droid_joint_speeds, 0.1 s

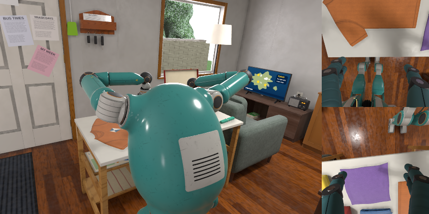R joints 15 107 2 130 98 -75 -46, 350 -368 157, 0 0 -100, 0 100 0, 126, tips 0 -75 146, 12 74 147, -12 74 147. L joints 115 33 -72 110 -85 91 12, 369 -46 202, 0 0 -100, 0 -100 0, 126, tips 0 75 145, 12 -74 147, -12 -74 147. Torso joints 407. Base. Camera -644 446 684, 81 -48 -34, -49 -87 6

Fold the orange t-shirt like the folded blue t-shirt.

[-0.14, -0.06, 0.15, -0.02, -0.02, -0.05, -0.02, 0.00, 0.000, 0.000, 0.000, 0.000, 0.000, 0.000, 0.000, 0.000, 0.000, 0.01, -0.02, 0.00, -0.02, 0.00, 0.00, 0.00, 0.00, 0.000, 0.000, 0.000, 0.000, 0.000, 0.000, 0.000, 0.000, 0.000, 0.000, 0.000, 0.004, 0.00]
